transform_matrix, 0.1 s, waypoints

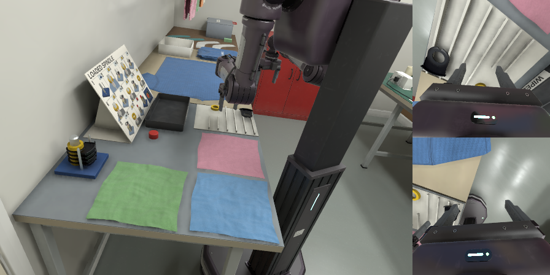R 494 -214 148, 0 0 -100, 0 -100 0, 110. L 391 58 68, 0 0 -100, 2 100 0, 70. Base. Camera -538 678 606, 73 -41 -55, -42 -90 12
right matrix: 1.000 0.000 -0.002 0.494 0.000 -1.000 -0.001 -0.214 -0.002 0.001 -1.000 0.148; gripper: 0.110
left matrix: -1.000 0.018 0.001 0.391 0.018 1.000 0.000 0.058 -0.001 0.000 -1.000 0.068; gripper: 0.070
base: 0.000 0.000 0.000

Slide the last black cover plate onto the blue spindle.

right matrix: 1.000 0.000 -0.001 0.495 0.000 -1.000 -0.001 -0.214 -0.001 0.001 -1.000 0.148
left matrix: -0.970 0.243 0.004 0.384 0.243 0.970 0.000 -0.004 -0.003 0.001 -1.000 0.068
